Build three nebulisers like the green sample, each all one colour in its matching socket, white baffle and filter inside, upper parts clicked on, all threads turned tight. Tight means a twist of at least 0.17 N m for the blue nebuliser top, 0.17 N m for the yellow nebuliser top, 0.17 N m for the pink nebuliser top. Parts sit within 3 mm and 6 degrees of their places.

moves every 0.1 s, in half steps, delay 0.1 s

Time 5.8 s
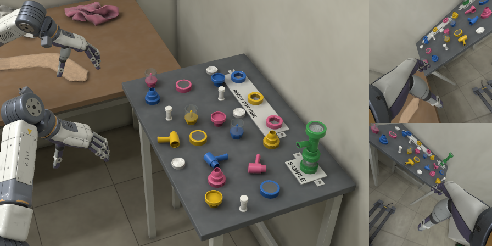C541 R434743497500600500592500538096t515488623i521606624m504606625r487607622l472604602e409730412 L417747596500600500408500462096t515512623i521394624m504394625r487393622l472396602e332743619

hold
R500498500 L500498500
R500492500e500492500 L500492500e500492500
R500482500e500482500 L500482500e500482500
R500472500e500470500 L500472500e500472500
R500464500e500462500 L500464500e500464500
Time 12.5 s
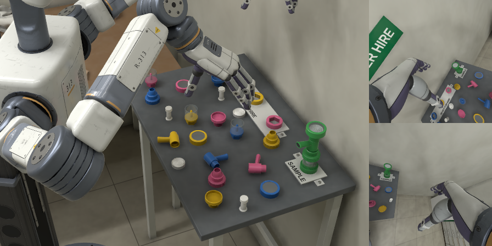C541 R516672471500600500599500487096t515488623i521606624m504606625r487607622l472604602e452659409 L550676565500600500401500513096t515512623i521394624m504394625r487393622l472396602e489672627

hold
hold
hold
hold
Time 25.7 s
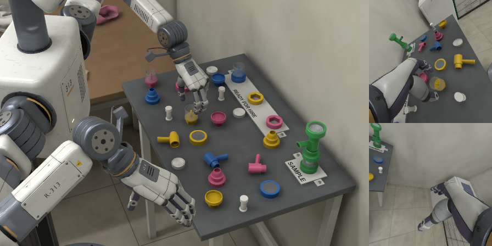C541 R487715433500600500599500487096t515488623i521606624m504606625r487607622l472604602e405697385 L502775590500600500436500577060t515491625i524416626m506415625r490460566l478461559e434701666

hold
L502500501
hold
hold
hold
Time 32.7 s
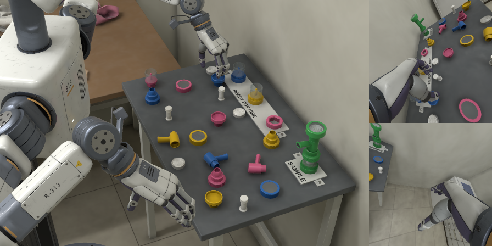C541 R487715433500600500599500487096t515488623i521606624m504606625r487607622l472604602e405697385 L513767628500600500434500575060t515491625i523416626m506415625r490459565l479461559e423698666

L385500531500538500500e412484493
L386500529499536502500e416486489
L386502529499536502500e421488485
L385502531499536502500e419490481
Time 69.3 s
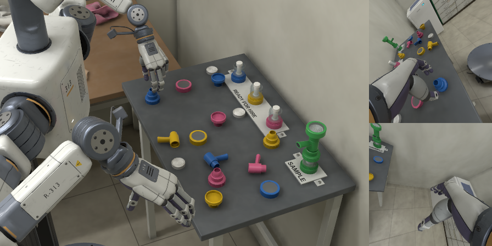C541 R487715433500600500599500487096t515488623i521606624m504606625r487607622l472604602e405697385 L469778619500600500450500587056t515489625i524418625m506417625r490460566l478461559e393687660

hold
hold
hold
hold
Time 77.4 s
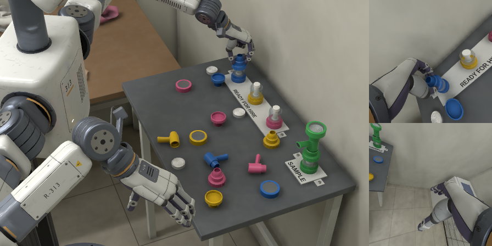C541 R487715433500600500599500487096t515488623i521606624m504606625r487607622l472604602e405697384 L543773647503600499400503493027t517475624i524433625m505433625r490457556l478458551e440702665

L498506503500566500500t499479494
L500506504500564500500
L500506504500568500500
L500506504500574500500
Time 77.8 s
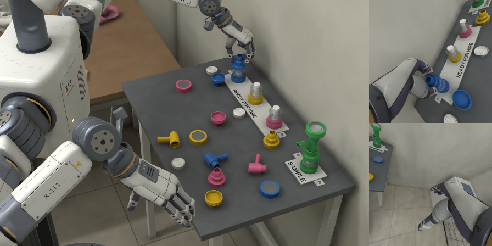C541 R487715433500600500599500487096t515488623i521606624m504606625r487607622l472604602e405697384 L543773647503600498407503536027t517475624i524433625m505433625r490457556l478458551e443703664

L500506504500584500500e555508485
L500506504500594500500
L501506503500602500500
L501506503500606500500
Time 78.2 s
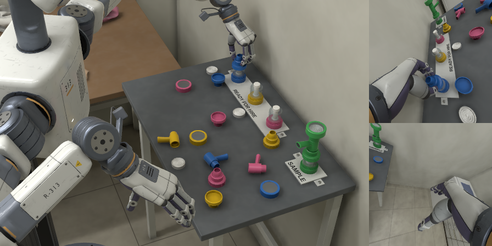C541 R487715433500600500599500487096t515488623i521606624m504606625r487607622l472604602e405697384 L543773647502600497441503581027t516475624i524433625m505433625r490457556l478458551e456706659

L501506503499608502500e619524432
L501504503499580502500
hold
L501504503
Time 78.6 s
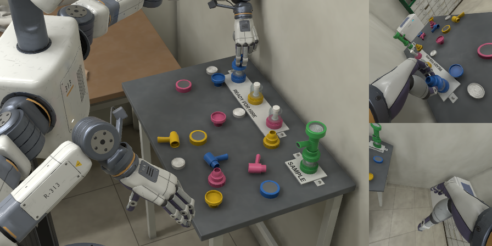C541 R488715433500600500599500487096t515488623i521606624m504606625r487607622l472604602e405697385 L543773647500600496498504600027t516475624i524433625m505433625r490457556l478458551e473709650

L498504503500502500500
hold
hold
L502500501t499486497i499508498m501507498
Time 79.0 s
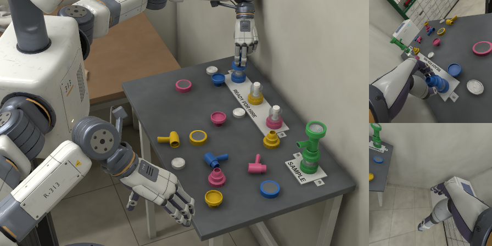C541 R487715433500600500599500487096t515488623i521606624m504606625r487607622l472604602e405697384 L543773647500600496500504600027t516475624i524433625m505433625r490457556l478458551e473709650

L501498503502500501500t500497500i500502500m500502500
L501498503t500501500i500498500m500499500
L501498503500496500500t500503500i500496500m499497500
L500500500500478500500t500506500i500493500m500493500r500501501l500500501
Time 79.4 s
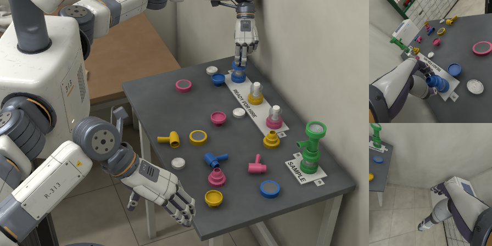C541 R487715433500600500599500487096t515488623i521606624m504606625r487607622l472604602e405697385 L543773647499600497500503600030t516477625i525432626m505432626r490457556l478458551e473709650

L500500500500454500500t500507500i499492500m500491500r500502504l501502503
L497500501502426501500t500504500i499495500m501494500l500501503e416480551
L497498501503408499500r500502506l501502505
L498498499501398498500m501500500r500500504l500501503
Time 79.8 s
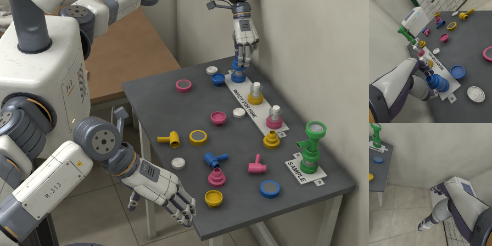C541 R488715433500600500599500487096t515488623i521606624m504606625r487607622l472604602e405697385 L543773648500600498464502593045t516483625i524424625m506423626r490459559l478460554e459706658

L498498499499398497500r500500503
L499498497498408499500r500500502l500500502
L499498497500420500500r500500502
L501500498500430500500r500500502
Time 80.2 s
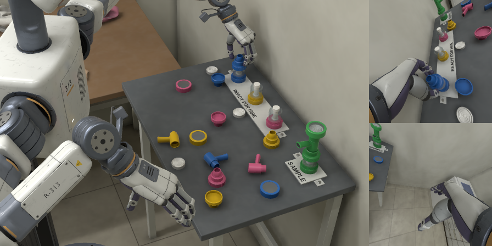C541 R487715433500600500599500487096t515488623i521606624m504606625r487607622l472604602e405697385 L543772647501600498415502552045t516483625i524424625m506423626r490459563l478461557e444703664

L500500500500432500500r500500502l501500502
L501500498500432500500
L501500498500432500500
L501500498500428500500
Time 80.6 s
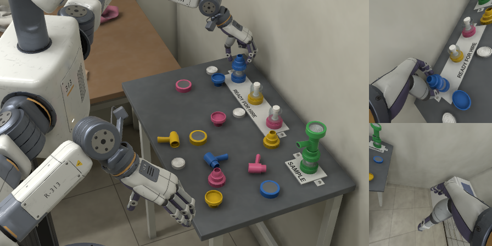C541 R487715433500600500599500487096t515488623i521606624m504606625r487607622l472604602e405697384 L543772647501600499400501509045t516483625i524424625m506423626r490459566l479461559e440702664

L502500501500424500500
L502498501500418500500
L502498501500408500500
L502500501502398501500e565506482
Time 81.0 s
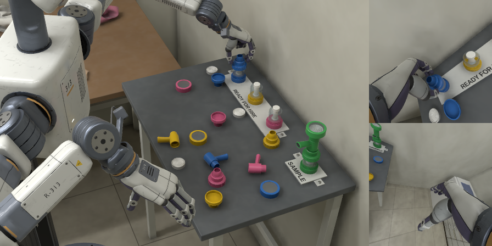C541 R487715433500600500599500487096t515488623i521606624m504606625r487607622l472604602e405697385 L543772647501600500407501464045t516483625i524424625m506423626r490459566l479461560e443703664

L503500499502394501500
L504498500502392501500e592506465
L502500501499390502500
L500500500499390502500
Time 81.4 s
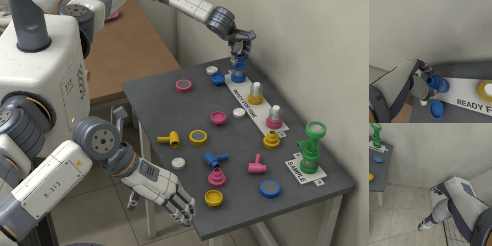C541 R487715433500600500599500487096t515488623i521606624m504606625r487607622l472604602e405697384 L543772647501600501451501413045t516483625i524424625m506423626r490459566l479461560e456704659

L500500500499392502500e583508451
L498500499498400503500
L501498498499434502500
L499500497499470502500
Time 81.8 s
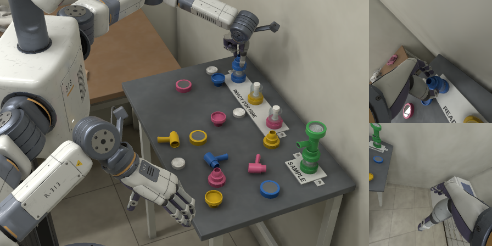C541 R487715433500600500599500487096t515488623i521606624m504606625r487607622l472604602e405697385 L543772647501600500528500404045t516483625i524424625m506423626r490459566l479461560e474707649

hold
hold
hold
L502504501t499495500i500505500m500506500
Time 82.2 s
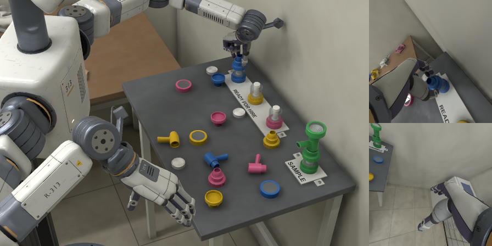C541 R487715433500600500599500487096t515488623i521606624m504606625r487607622l472604602e405697384 L543772647500600500534500406045t516483625i524424625m506423626r490459566l479461560e475707648

L502506501
L500506500t500495500i500505500m500506500
Lt500495500i500505500m500506500
Li500505500m500506500
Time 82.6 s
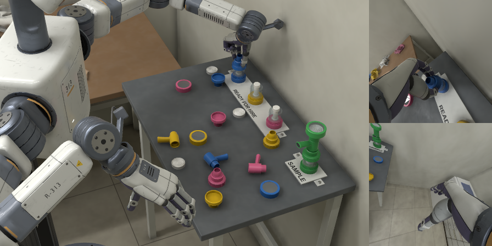C541 R487715433500600500599500487096t515488623i521606624m504606625r487607622l472604602e405697384 L543773647500600500534500406035t515479625i524429625m506429626r490459566l479461560e475707648

L500500500500504500500t500500499i500505500m500503500
L500500500500522500500t500498499i500501500m500502499
L500500500500546500500t501489498i500503499m500505498r500500499l500500499
L500500500500574500500t501480496i499506498m500508497r500500497l500500497
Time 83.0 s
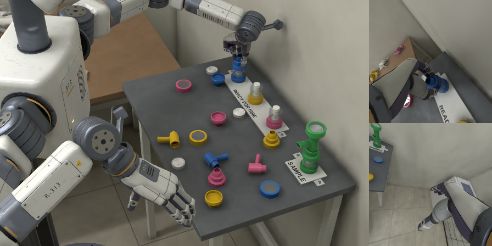C541 R488715433500600500599500487096t515488623i521606624m504606625r487607622l472604602e405697385 L543773647500600500529500404031t515479624i524433626m506432626r490459566l479461560e474707649

L499500502500594500500t501476494i499510497m499511496
L499500502500604500500r500500497
L499500502500606500500i499511497r500500497l501499498
L499500502498608499500m500511496l501499498
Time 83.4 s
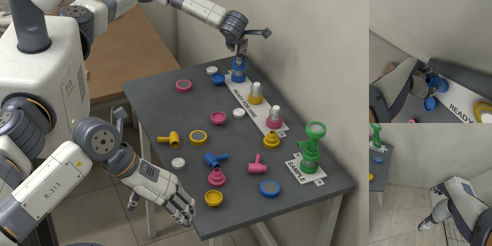C541 R487715433500600500599500487096t515488623i521606624m504606625r487607622l472604602e405697384 L543773647500600500472500404028t516476624i524433625m506433625r490459563l479461557e462706657

L497500501498608499500r500500497l501499498
L497500501498604499500l500500498
L499500502501600498500t500478494r500499497l500500498
L499500502499590497500
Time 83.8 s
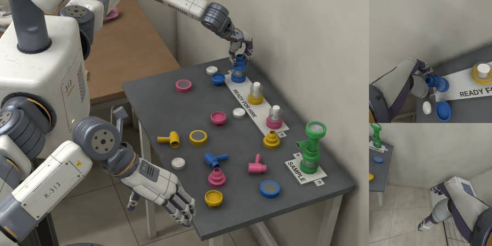C541 R487715433500600500599500487096t515488623i521606624m504606625r487607622l472604602e405697384 L543773647499600500415499447028t516476624i524433625m506433625r490459560l479460554e447704663

L499500502498580499500r500499498l500499498
L501500503497572501500
L501502503500570500500r499499498
L501502503500570500500
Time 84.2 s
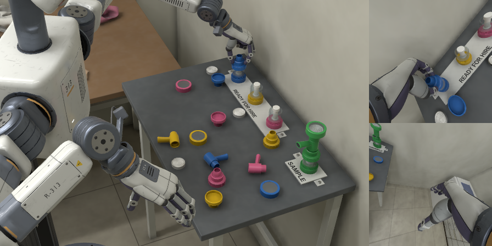C541 R487715433500600500599500487096t515488623i521606624m504606625r487607622l472604602e405697384 L543773647499600500400499507028t516476624i524433625m506433625r490458557l478459552e441703664

L499500502500570500500
L499500502497574501500e532502493
L502500501497580501500
L502502501497586501500
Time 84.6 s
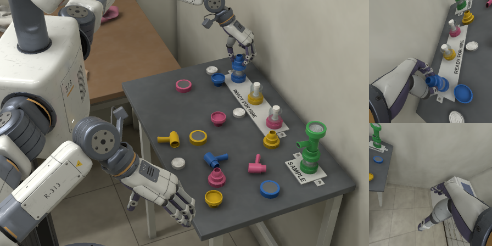C541 R487715433500600500599500487096t515488623i521606624m504606625r487607622l472604602e405697385 L543773647500600501415500553028t516476624i524433625m506433625r490458556l478459551e447704663

L500502500500596500500e578510473
L500502500500604500500
L502500501500608500500t499478493i498511497r500499500l500499499
L502500501499594502500
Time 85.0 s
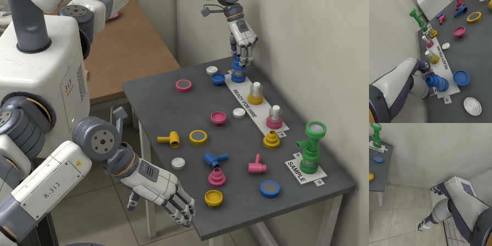C541 R487715433500600500599500487096t515488623i521606624m504606625r487607622l472604602e405697384 L543773647501600500466500594028t516476624i524433625m506433625r490458556l478459551e464707656

L500500500501560503500
hold
L497500501502504501500
hold
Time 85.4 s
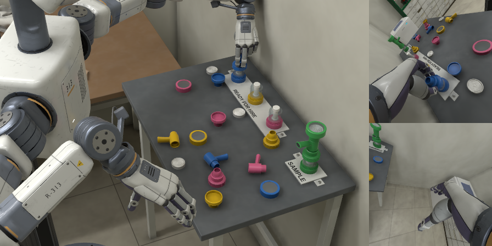C541 R488715433500600500599500487096t515488623i521606624m504606625r487607622l472604602e405697384 L543773647500600499500501600028t515476624i524433625m506433625r490457556l478458551e472708650

hold
L502498501t499480495i498510498m500510497
Lt499491498i499504499m500504499
Lt500501500i500499500m500499500
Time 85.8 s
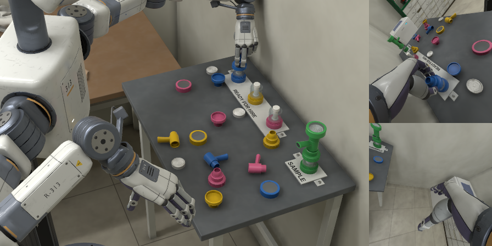C541 R487715433500600500599500487096t515488623i521606624m504606625r487607622l472604602e405697385 L543773647500600500500500600028t515476624i524433625m506433626r490457556l478458551e472708650

L499498502500496500500t500503500i500498500m500498500
L499498502500478500500t500504500i500496500m500496500
L500500500500454500500t500507500i500492500m500491500r500501502l500501501
L499500502500428500500t500504500i500494500m500493499r500500504l501503503
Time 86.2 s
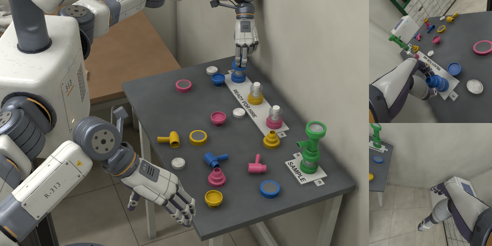C541 R488715433500600500599500487096t515488623i521606624m504606625r487607622l472604602e405697385 L543773647500600500491500600036t515480624i524429626m506429626r490457556l478458551e468708653

L497500501501408498500r500501504l501502506
L497498501501398498500r500502506l501501504
L499498497501396498500r500502505l500500502
L501498498498406499500r500500503l500500502
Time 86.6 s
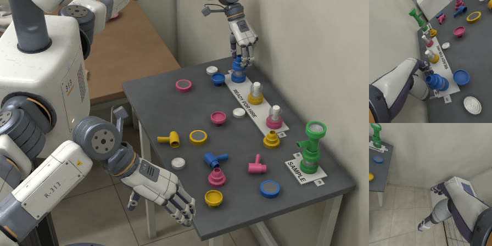C541 R487715433500600500599500487096t515488623i521606624m504606625r487607622l472604602e405697384 L543773648499600501435499576044t515483624i524424626m506423625r490459562l478460556e450705662

L501498498498418499500m500501500r500500502
L500498500498424499500r500500502
L501500498500426500500l500500502
L501500498500428500500
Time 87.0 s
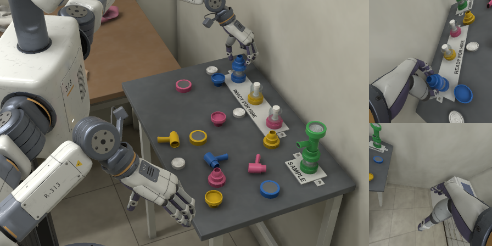C541 R487715433500600500599500487096t515488623i521606624m504606625r487607622l472604602e405697385 L543773647499600500404499529044t515483624i524424626m506424625r490459565l478460558e442703664

L501500498500428500500
L500500500501424498500l501500501
L502500501501420498500
L502498501501412498500
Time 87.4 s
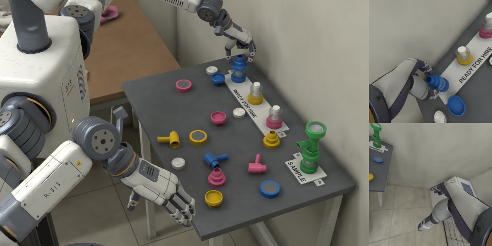C541 R487715433500600500599500487096t515488623i521606624m504606625r487607622l472604602e405697385 L543773647499600500401499486044t515483624i524424626m506424625r490459566l478460559e442703664

Re502500501 L503498502500404500500l500501500e553500484
L503498499500396500500
L503496502502392501500
L500500500502392501500
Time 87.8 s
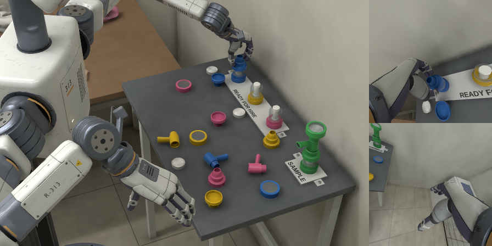C541 R487715433500600500599500487096t515488623i521606624m504606625r487607622l472604602e405697384 L543773647500600499435500424044t515483624i524424626m506424625r490459566l478461559e454704660

L500500500502394501500
L500500500499392502500e584508454
L500502500499392502500
L501500498499410502500
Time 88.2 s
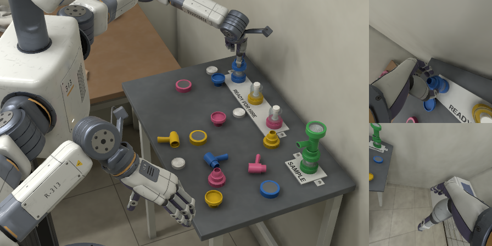C541 R487715433500600500599500487096t515488623i521606624m504606625r487607622l472604602e405697384 L543772647501600500503500400044t515483624i524424626m506424625r490459566l478461559e471706652

L499502497501450503500
hold
hold
hold
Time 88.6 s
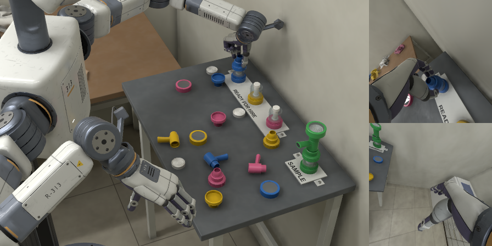C541 R488715433500600500599500487096t515488623i521606624m504606625r487607622l472604602e405697384 L543773647500600500534500406044t515483624i524424626m506424625r490459566l478461559e475707648

L500502500t500495500i500505500m500504500
L500504500
L500506500t500495500i500506500m500504500
Lt500496500i500506500m500504500
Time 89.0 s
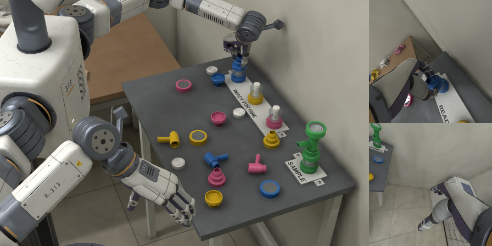C541 R487715433500600500599500487096t515488623i521606624m504606625r487607622l472604602e405697384 L543773647500600500534500406036t515479624i524428626m506427625r490459566l478461559e475707648

Lt500496500i500506500m500504500
L500500500500504500500t500496500i500506500m500504500
L500500500500522500500t500501500i500501500m500504501
L500500500500544500500t500499499i500503499m501500500
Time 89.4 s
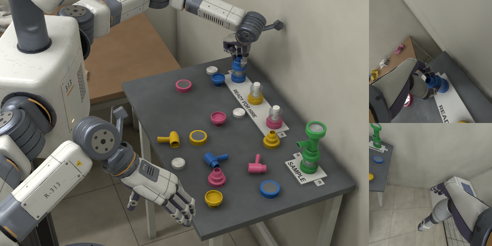C541 R487715433500600500599500487096t515488623i521606624m504606625r487607622l472604602e405697384 L543773647500600500531500405030t515478625i524433626m506431625r490459566l478461559e474707649

L500500500498572499500t501485497i499508498m500505498r500500499l501499499
L500500500498592499500t502471491i498515495m500511495r500500497l501500497e434486543
L499500502500604500500t502465488i497518494m499515494
L497498501500606500500t502463486i497519493m499516493r500500497l501500497
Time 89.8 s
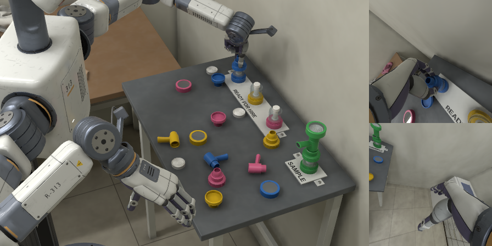C541 R488715433500600500599500487096t515488623i521606624m504606625r487607622l472604602e405697384 L543774647500600500481500402027t516476624i524434625m506433625r490460564l479461558e463705656

L497498501500604500500t502464486r500500497l501499497
L499500502498606499500
L499500502498604499500r500500497l500500498
L499500502498600499500t502465486l500500498
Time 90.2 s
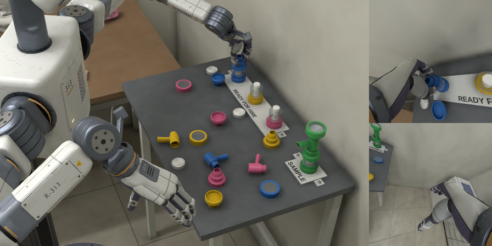C541 R487715433500600500599500487096t515488623i521606624m504606625r487607622l472604602e405697384 L543774647499600500421499439026t516475624i524434625m505433625r490460561l479460554e447704663

L499500502501592498500r500499497l500500498
L499500502498582499500
L499500502498574499500
L500500504498572499500r500499498l500499499
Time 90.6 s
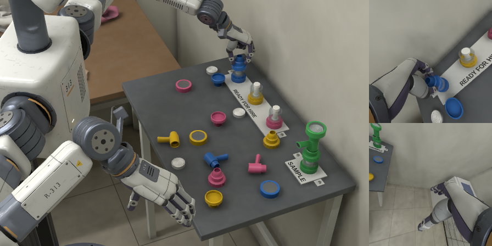C541 R487715433500600500599500487096t515488623i521606624m504606625r487607622l472604602e405697384 L543774647499600500401499489026t516475624i524434625m505433625r490459558l479460552e442703664

L500500504500570500500
L501500503500568500500
L500500500500556500500t501465486r499499499l500499499
L500498500498544499500
